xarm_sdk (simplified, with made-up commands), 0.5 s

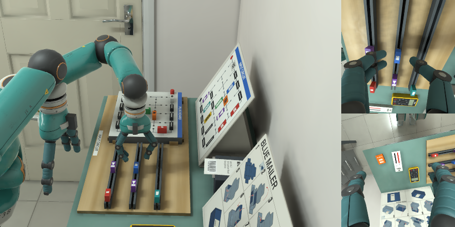R 372 -146 305, 0 0 -100, 0 100 0, 126, tips 0 -75 146, 12 74 147, -12 74 147. L 454 210 86, 0 0 -100, 98 21 0, 45, tips 0 32 145, 12 -31 146, -12 -31 146. Base. Camera 730 -906 931, -13 84 -52, 99 16 2
right.set_servo_cartesian([372.4, -145.9, 304.6, 180.0, 0.0, 180.0])
right.set_gripper_position(850)
right.move_thumb(0.0, -74.9, 145.6)
right.move_index(11.5, 73.7, 146.7)
right.move_middle(-11.5, 73.7, 146.7)
left.set_servo_cartesian([453.6, 210.2, 85.9, -180.0, 0.2, 102.3])
left.set_gripper_position(306)
left.move_thumb(0.0, 31.9, 145.4)
left.move_index(11.5, -30.7, 146.4)
left.move_middle(-11.5, -30.6, 146.1)
base.move(0.0, 0.0, 0.0)

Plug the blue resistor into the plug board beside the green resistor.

right.set_servo_cartesian([372.5, -145.7, 304.4, 180.0, 0.0, 180.0])
left.set_servo_cartesian([454.6, 201.4, 80.3, -180.4, 0.4, 98.6])
left.set_gripper_position(297)
left.move_thumb(0.0, 30.0, 145.4)
left.move_index(11.5, -28.9, 146.4)
left.move_middle(-11.5, -29.2, 146.1)
base.move(-0.1, -0.2, 0.0)
